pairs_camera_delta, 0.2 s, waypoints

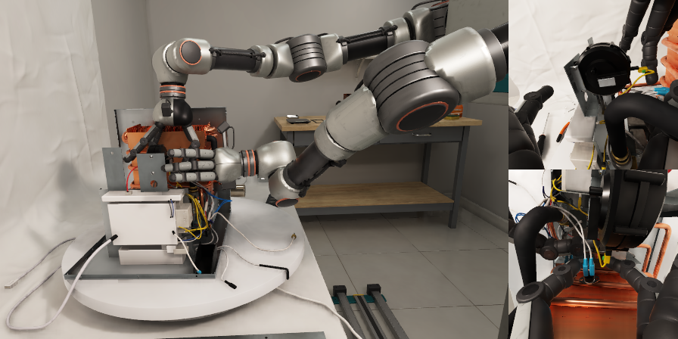R -191 -18 801, 0 100 9, -99 1 -14, 30, tips 0 -24 145, 23 101 131, 0 23 147, -23 102 129. L -174 1 723, -99 9 -14, -13 8 99, 100, tips 0 60 145, 23 -103 129, 0 -58 147, -23 -102 130. Base. Camera 475, -3 -97 -26

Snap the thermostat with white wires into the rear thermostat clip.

R: position x=+0 y=-1 z=+0 rotation rx=-1.7 ry=-0.3 rz=-0.1 grip=+1 thumb thumb_x=+0 thumb_y=+0 thumb_z=+0 index index_x=+0 index_y=+2 index_z=-2 middle middle_x=+0 middle_y=-1 middle_z=+0 ring ring_x=+0 ring_y=+0 ring_z=+0 | L: position x=+0 y=-1 z=-1 rotation rx=-0.1 ry=-0.4 rz=+1.4 grip=-1 thumb thumb_x=+0 thumb_y=+0 thumb_z=+0 index index_x=+0 index_y=+0 index_z=+0 middle middle_x=+0 middle_y=+0 middle_z=+0 ring ring_x=+0 ring_y=-2 ring_z=-1 | base forward=+0 left=+0 turn_left=+0.0
